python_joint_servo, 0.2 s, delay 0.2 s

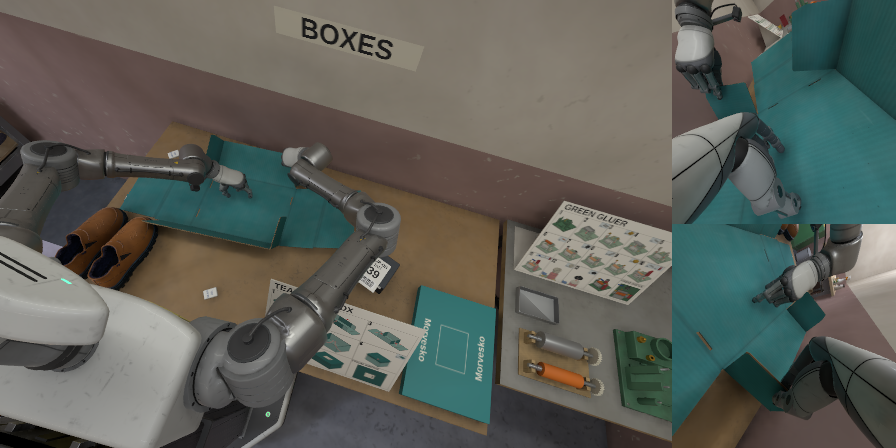R joints 67 40 -83 83 69 -26 -42, 779 -88 119, 58 -6 -81, -4 99 -10, 0, tips 17 42 134, 18 55 135, 7 48 68, -11 47 60. L joints 58 44 -84 90 84 -30 -21, 636 111 18, 0 -1 -100, -30 95 -1, 43, tips 12 -11 134, 16 -92 136, 7 -47 80, -11 -44 71. Torso joints 793. Base. Camera 86 -316 1062, 46 3 -89, 23 -97 9
right.servo_j([1.166, 0.702, -1.454, 1.440, 1.207, -0.450, -0.738])
right.gripper.move(0.000)
right.move_thumb(0.017, 0.042, 0.134)
right.move_index(0.018, 0.055, 0.135)
right.move_middle(0.007, 0.048, 0.068)
right.move_ring(-0.011, 0.047, 0.060)
left.servo_j([1.019, 0.773, -1.462, 1.569, 1.465, -0.527, -0.374])
left.gripper.move(0.043)
left.move_thumb(0.012, -0.011, 0.134)
left.move_index(0.016, -0.092, 0.136)
left.move_middle(0.007, -0.047, 0.080)
left.move_ring(-0.011, -0.044, 0.071)
torso.move(0.793)
base.move(0.000, 0.000, 0.000)

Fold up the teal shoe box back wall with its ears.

right.servo_j([1.068, 0.793, -1.396, 1.683, 0.929, -0.532, -0.502])
right.move_thumb(0.021, 0.071, 0.120)
right.move_index(0.024, 0.026, 0.120)
right.move_ring(-0.011, 0.046, 0.060)
left.servo_j([1.010, 0.759, -1.468, 1.545, 1.463, -0.524, -0.381])
left.gripper.move(0.027)
left.move_thumb(0.013, -0.016, 0.134)
left.move_index(0.015, -0.093, 0.136)
left.move_middle(0.007, -0.047, 0.079)
left.move_ring(-0.011, -0.043, 0.072)
